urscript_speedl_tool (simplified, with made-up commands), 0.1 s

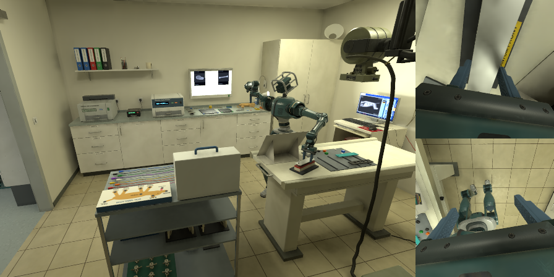R 506 447 2397, 0 100 0, -45 0 90, 110. L 829 797 1664, -1 100 -1, -57 0 82, 51. Base. Camera 876, 0 34 94, 100 1 0

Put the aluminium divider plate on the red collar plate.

right: speedl(in_tool([0.000, 0.000, 0.000, 0.00, 0.00, 0.00]), a=5)
right: rq_move(0)
left: speedl(in_tool([0.000, 0.000, 0.020, 0.00, 0.00, 0.00]), a=5)
left: rq_move(159)
set_base([0.000, 0.000, 0.00])
